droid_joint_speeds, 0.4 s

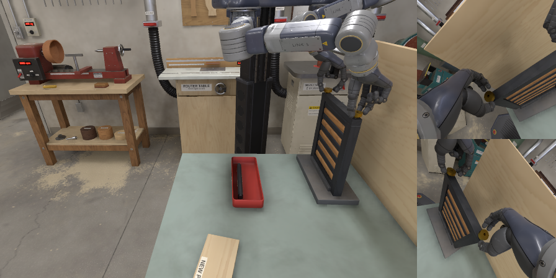R joints 32 86 -80 55 116 -84 -73, 573 -149 314, 0 0 -100, -7 100 0, 32, tips 15 23 124, 24 70 125, 6 70 125, -10 41 66, -22 40 59. L joints -15 108 -108 88 95 -108 156, 381 -38 313, 0 0 -100, -51 -86 0, 33, tips 15 -23 124, 24 -71 125, 7 -71 125, -10 -40 66, -22 -39 59. Torso joints 691. Base. Camera 973 -790 578, -80 37 -47, 44 90 -3

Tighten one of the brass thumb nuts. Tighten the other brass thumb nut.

[-0.20, 0.03, 0.01, -0.33, 0.05, -0.35, -0.52, 0.66, 0.000, 0.000, 0.000, 0.000, 0.000, 0.000, 0.000, 0.000, 0.000, 0.000, 0.000, 0.000, 0.002, -0.003, 0.002, -0.12, 0.08, -0.20, -0.24, 0.36, 0.01, 0.28, 0.66, 0.000, 0.000, 0.000, 0.000, 0.000, 0.000, 0.000, 0.000, 0.000, 0.000, 0.000, 0.000, 0.000, 0.000, 0.000, -0.002, 0.000, 0.000, 0.000]
